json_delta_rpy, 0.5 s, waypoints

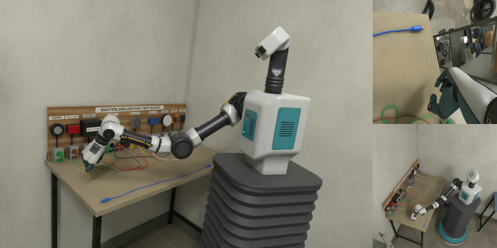R 644 -301 82, 6 -64 -76, 59 64 -49, 10, tips 17 30 107, 18 64 108, 6 44 74, -10 40 66, -21 39 59. Base. Camera 577 771 555, -30 -93 -22, -95 28 12

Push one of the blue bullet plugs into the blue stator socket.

{"arm": {"position": {"x": -1.2, "y": -0.3, "z": 0.9}, "thumb": {"thumb_x": -0.1, "thumb_y": 0.2, "thumb_z": 0.0}, "index": {"index_x": -0.3, "index_y": 0.3, "index_z": -0.2}, "middle": {"middle_x": -0.4, "middle_y": 0.1, "middle_z": -0.5}, "ring": {"ring_x": 0.0, "ring_y": -0.1, "ring_z": 0.0}, "little": {"little_x": 0.4, "little_y": 0.2, "little_z": -0.6}}, "base": {"forward": -92.8, "left": -12.7, "turn_left": 9.4}}
